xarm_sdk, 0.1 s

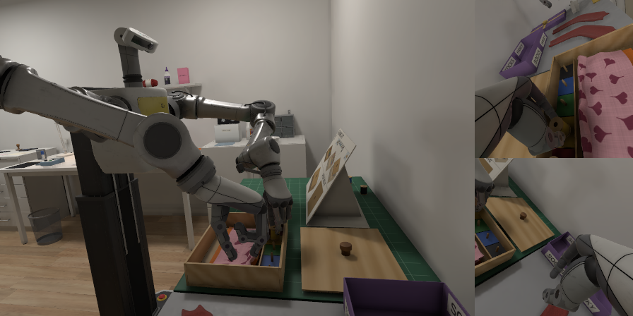R 517 -517 173, 0 0 -100, 94 34 0, 10, tips 16 32 134, 17 69 135, 7 47 80, -11 43 71. L 542 -185 55, -4 1 -100, -45 89 2, 11, tips 15 -31 134, 16 -68 135, 7 -48 68, -11 -47 60. Base. Camera 615 -955 430, -21 96 -21, 98 20 -8
right.set_servo_cartesian([516.7, -516.9, 173.5, -179.9, 0.1, 110.1])
right.set_gripper_position(81)
right.move_thumb(15.5, 32.1, 134.2)
right.move_index(16.7, 69.3, 135.3)
right.move_middle(7.0, 47.1, 79.9)
right.move_ring(-10.7, 43.5, 71.2)
left.set_servo_cartesian([541.7, -185.5, 54.8, 178.7, -1.6, -153.1])
left.set_gripper_position(91)
left.move_thumb(15.4, -31.0, 133.8)
left.move_index(16.4, -68.3, 135.1)
left.move_middle(7.0, -48.3, 67.7)
left.move_ring(-10.6, -47.0, 60.1)
base.move(0.0, 0.0, 0.0)

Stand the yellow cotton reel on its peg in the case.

right.set_servo_cartesian([516.8, -517.0, 173.3, -179.9, 0.1, 110.0])
right.set_gripper_position(83)
right.move_thumb(15.8, 32.1, 134.2)
right.move_index(16.6, 69.4, 135.2)
right.move_middle(6.8, 46.6, 79.5)
right.move_ring(-10.7, 43.5, 71.3)
left.set_servo_cartesian([541.8, -185.4, 50.1, 178.7, -1.6, -153.1])
left.set_gripper_position(0)
left.move_thumb(15.4, -43.8, 130.3)
left.move_index(18.3, -55.3, 131.2)
left.move_middle(6.9, -48.0, 67.8)
base.move(-0.2, 0.1, 0.0)
